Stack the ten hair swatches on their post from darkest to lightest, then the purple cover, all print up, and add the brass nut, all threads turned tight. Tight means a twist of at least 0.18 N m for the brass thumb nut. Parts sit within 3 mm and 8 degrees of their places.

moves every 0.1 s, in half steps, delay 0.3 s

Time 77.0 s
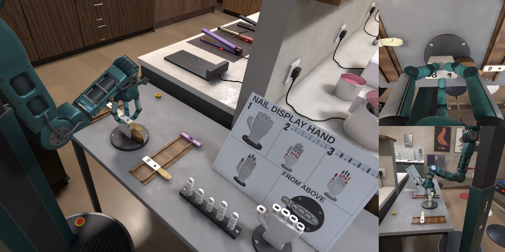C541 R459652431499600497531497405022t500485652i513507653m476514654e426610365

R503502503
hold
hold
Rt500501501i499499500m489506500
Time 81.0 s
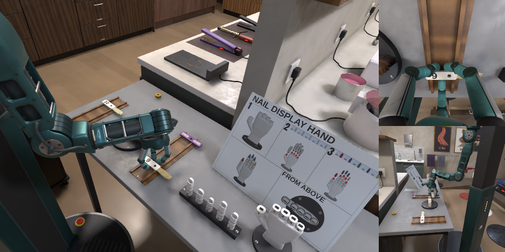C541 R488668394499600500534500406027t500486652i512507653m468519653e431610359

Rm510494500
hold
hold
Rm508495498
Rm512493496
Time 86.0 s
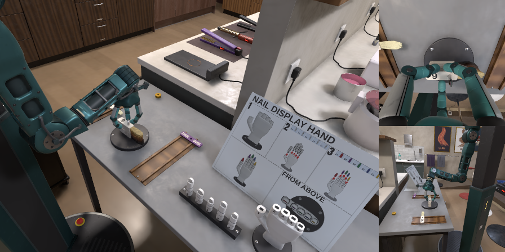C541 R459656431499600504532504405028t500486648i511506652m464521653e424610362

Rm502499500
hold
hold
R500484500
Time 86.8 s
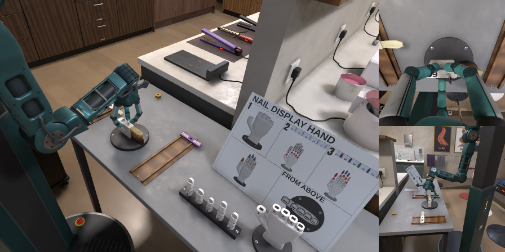C541 R459654432499600504532504405026t500486652i512507652m468518652e425610362

R433494578500498500500
R440500586498498501500
R448500592498500501500
R453500597498500499500
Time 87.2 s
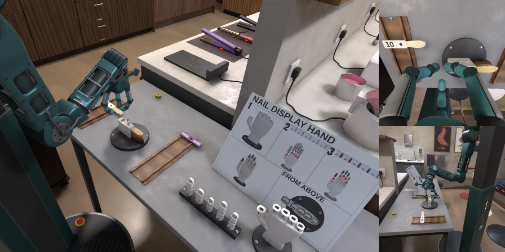C541 R448648443499600503532503405026t500486652i512507652m468518652e425610367

R457502596
R464502582500500500500
R472500560500498500500
R485498534500498500500
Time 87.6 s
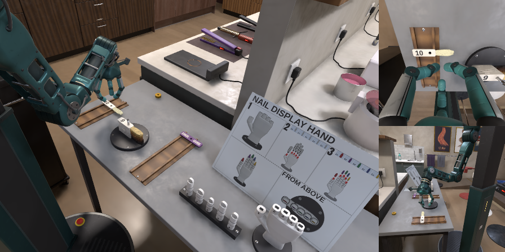C541 R436648464500600501533500405026t500486652i512507652m468518652e426606382

hold
hold
hold
hold
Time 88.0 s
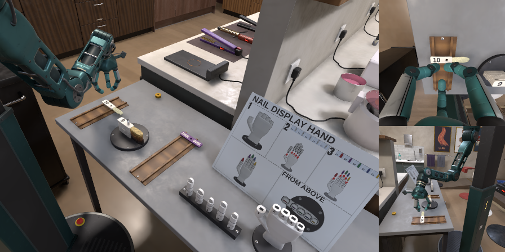C541 R431649475500600499533499406026t500486652i512507652m468518652e426601394

hold
R501534502
R502568501
R502578499
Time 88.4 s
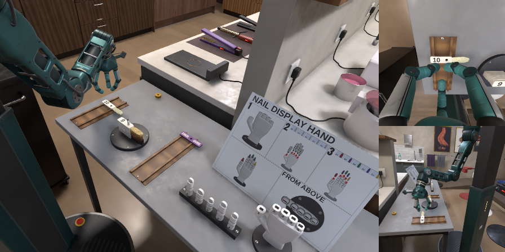C541 R431648475500600500533500406026t500486652i512507652m468518652e426601394

R502572499
R500554500
R500534500
R500514500
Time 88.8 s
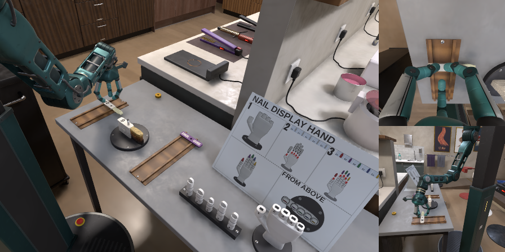C541 R431662475500600499533500406026t500486652i512507652m468518652e426601394

R500504500500502500500
hold
hold
Rm510495500
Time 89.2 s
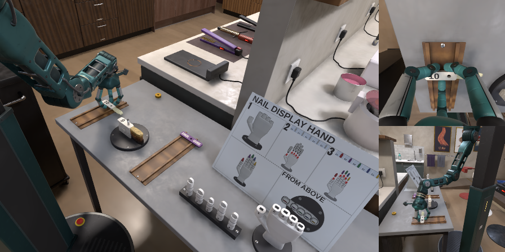C541 R431669475500600500533500406026t500486652i512507652m468518652e426601394

hold
hold
Rm508495499
Rm512493498
Rm514492497
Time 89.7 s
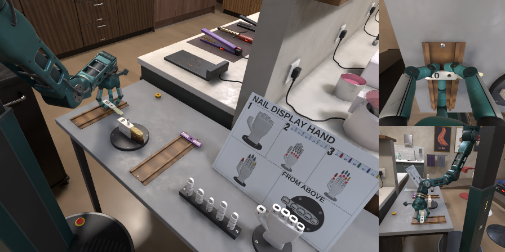C541 R431669475500600500533500405023t500486652i512507652m473516653e426601394

Rm515491495
Ri499499499m517490493
Rt500502500i498499499m518490492
hold
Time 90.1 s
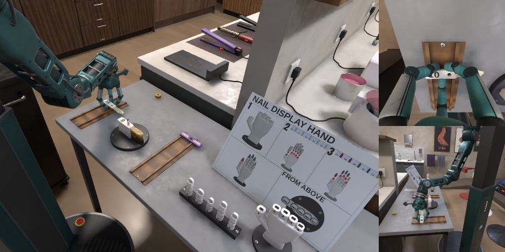C541 R431668475500600500533500405022t500485653i513507653m475514654e426601394

hold
R500480500
R502458499
R505432494
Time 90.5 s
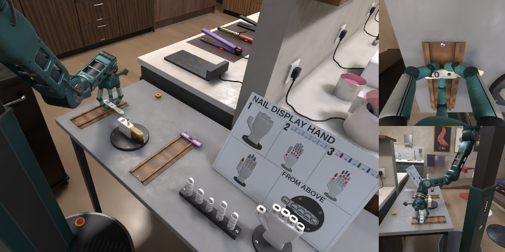C541 R431669475500600500533500405022t500485653i513508653m476514654e426601394

R509414483
R524414462
R537430441
R546454424
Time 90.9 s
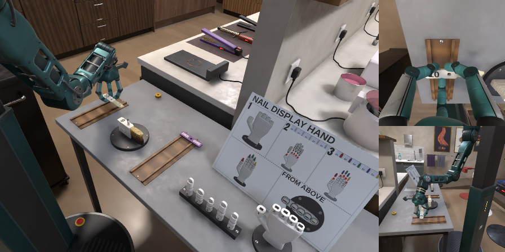C541 R432657474500600500533500406022t500485654i513508653m476514654e426602393

R552478414
R553494411
R555502411
R555506409
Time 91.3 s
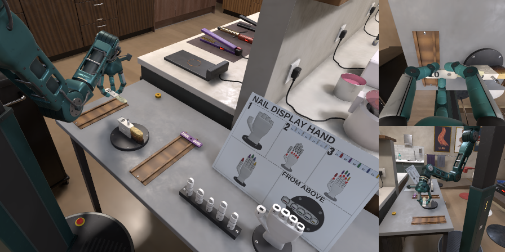C541 R440644460500600501533500405022t500485654i513508653m476514654e427605385

R553506411
R547504426
R536504444
R520504469
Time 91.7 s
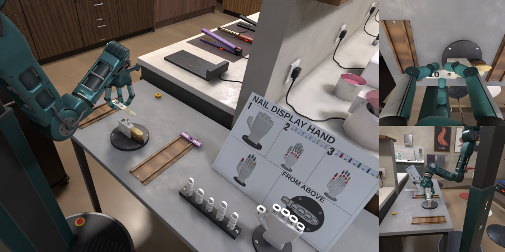C541 R452644441500600500533500405022t500485654i513508653m476514654e427609371

R505502490
R500500500
hold
R500502500
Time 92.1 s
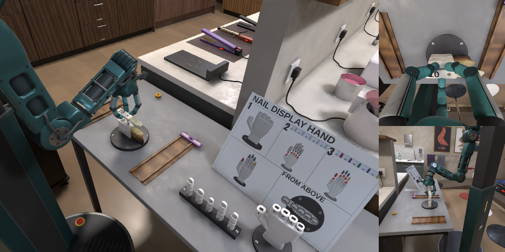C541 R459645431500600500533500405022t500485654i513508653m476514654e426610365

R500510500500502500500
R500522500
R500530500
R500532500
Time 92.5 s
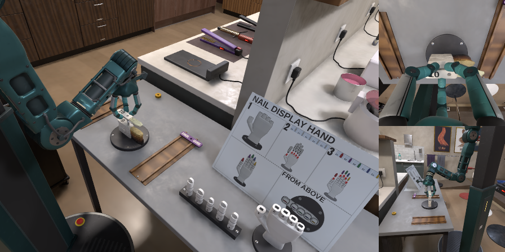C541 R459646431500600500532500405022t500485654i513508653m476514654e426610365

R502530501
R505524503
R503512503
R501504504
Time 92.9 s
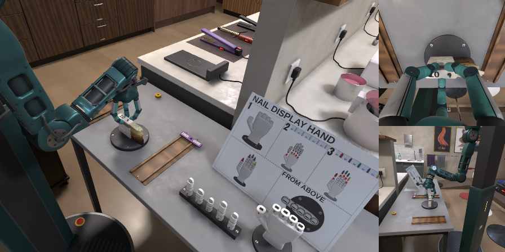C541 R459652431500600499532500405022t500485653i513508653m476514654e425610364

hold
hold
R503500503t500501499i499499500m492504500
Rt500502498m488507500
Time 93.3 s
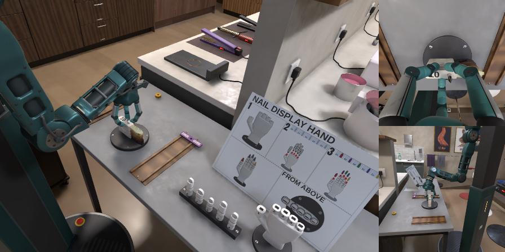C541 R459654431500600499532500405022t500485653i513507653m476514654e425610363

Rt500502497i497499499m488507499
Rt500501498i499499499m490506499
Rt500499500m499500499
Rt500499501i501500500m503498499
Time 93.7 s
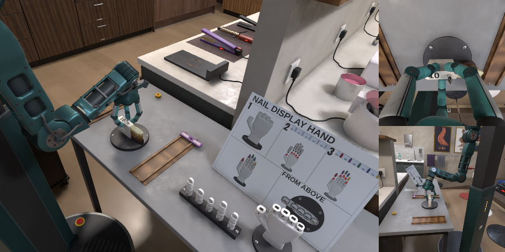C541 R459655431500600500532500405026t500487652i512507653m469518654e425610363

Rt500499502m505497500
hold
Rm502499500
hold
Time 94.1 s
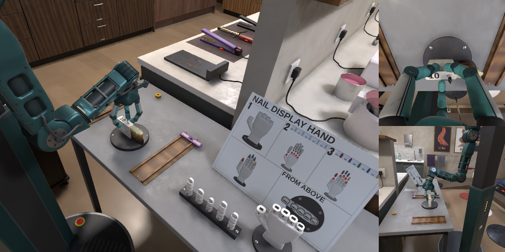C541 R459655431500600500532500405028t500486652i511507652m465520653e425610363

hold
R500484500
R505468496
R531464476
R557468454
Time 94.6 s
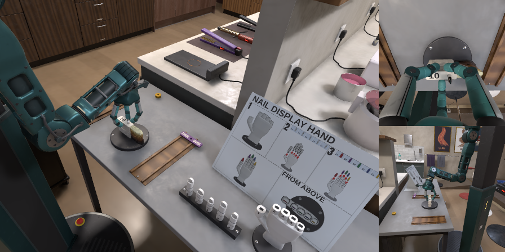C541 R459655431500600500532500405026t500486653i512507652m468519653e425610363

R580482452
R593496462
R602502487
R605504509
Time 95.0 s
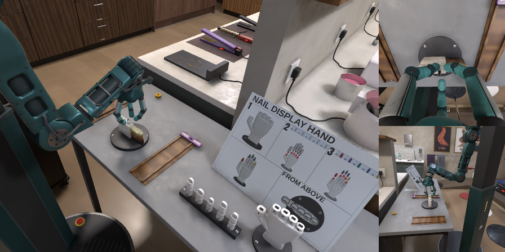C541 R466647426500600500532500405026t500486653i512507652m468519653e428610364

R606504521
R605504523499498498500
R603502524
R600502523
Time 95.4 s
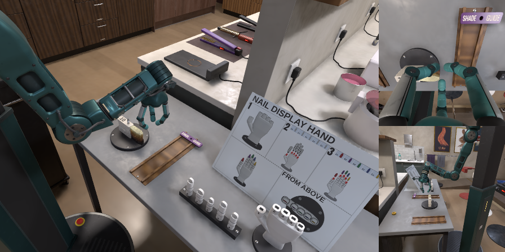C541 R487647423499600500532500405026t500486653i512507652m468519653e441606370

R587502520
R567502516
R536502510
R509500504
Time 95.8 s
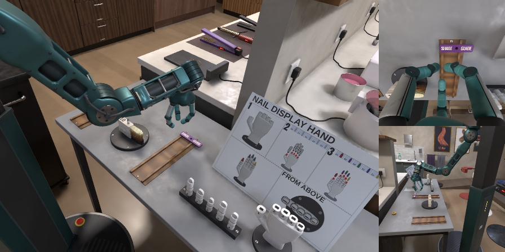C541 R510648428500600500533500406026t500486653i512507652m468519653e459597379

hold
hold
hold
hold
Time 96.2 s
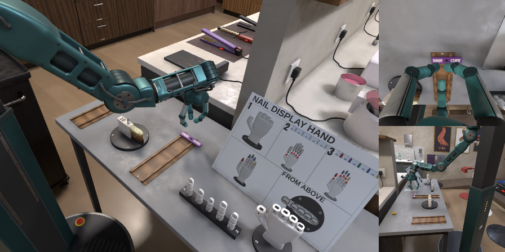C541 R520649430500600500533500406026t500486653i512507652m468519653e468590382

R502534499
R502568499
R502578499
R502570499
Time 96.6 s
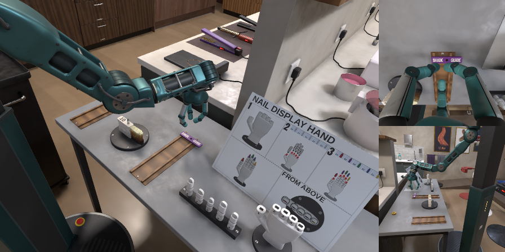C541 R519648430500600500533500406026t500486653i512507652m468519653e467591382

R500552500502500499500
R500534500
R500516500
R500504500
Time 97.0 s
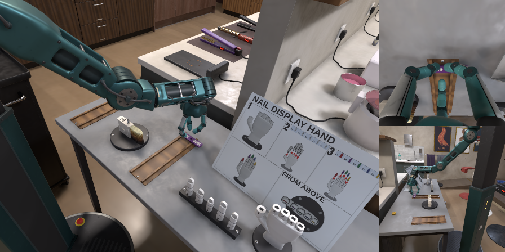C541 R520664430500600500533500406026t500486653i512507652m468519653e470588383

hold
hold
Rm510494500
hold
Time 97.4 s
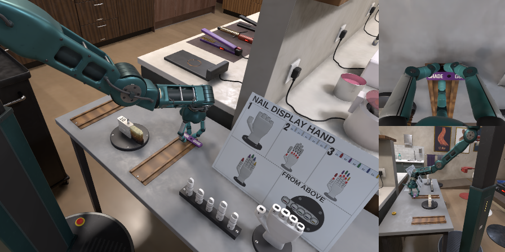C541 R520669430500600500533500406026t500486653i512507652m468519653e472586384

hold
Rm508495499
Rt500500499i500500501m512493497
Rt500501499m515491495
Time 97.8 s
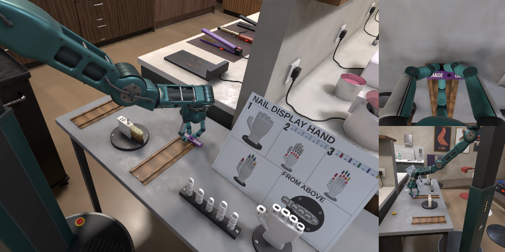C541 R520668430500600500533500406023t500486653i512507652m473515653e472586384

Rm517490493
Rt500503499m519489492
Rt500504498i499499499
hold
hold
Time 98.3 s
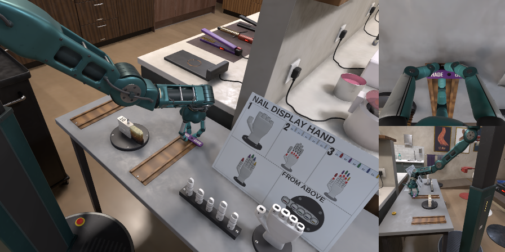C541 R520668430500600500533500406022t500485653i513507653m476514654e472586384

R500482500
R498460501
R494434500
R483416499
R458416500
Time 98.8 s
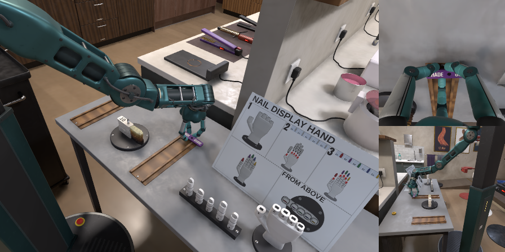C541 R520667430500600500533500406022t500485652i513508653m476514654e471587384

R435430500499502502500
R417452501
R405474503
R398492501
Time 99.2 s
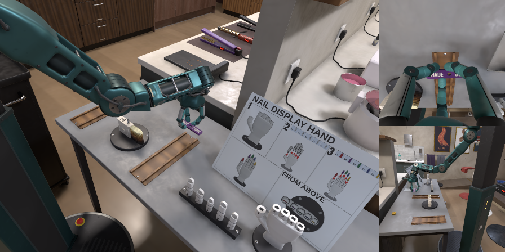C541 R515650430501600501533500406022t500485652i513508653m476514654e463594381

R398502501
R398504501
R398504501
R398506501
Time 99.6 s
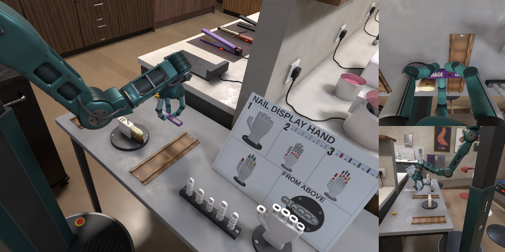C541 R496643430500600500532500405022t500485652i513508653m476514654e449602377

R402506502499502502500
R417504501
R436502502
R466502499
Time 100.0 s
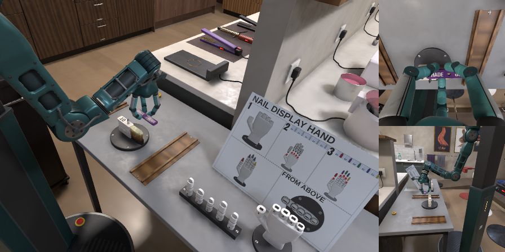C541 R473644430500600500532500405022t500485652i513508653m476514654e434608370

R489502499
hold
hold
R502510501499502502500
